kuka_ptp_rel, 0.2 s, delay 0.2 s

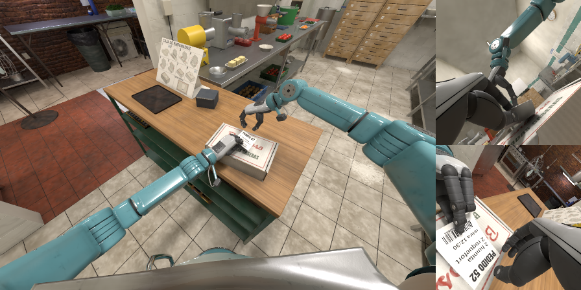R joints 72 39 -69 75 88 -57 -28, 581 -187 127, 2 1 -100, 57 82 2, 28, tips 15 26 124, 21 68 125, 4 69 125. L joints 34 11 -59 83 16 2 15, 499 -131 109, 48 -68 -56, -32 46 -83, 0, tips 16 -43 123, 16 -53 125, 6 -45 63. Torso joints 385. Base. Camera 121 -7 558, 65 -6 -76, -9 -100 0

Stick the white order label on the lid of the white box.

R: PTP_REL {A1 -0.23, A2 1.04, A3 -2.57, A4 2.93, A5 -0.93, A6 2.53, A7 2.58}
R: GRIP(27.5)
L: PTP_REL {A1 0.08, A2 0.04, A3 0.03, A4 0.17, A5 0.03, A6 -0.17, A7 0.04}
SET_torso({t1 -1.1})
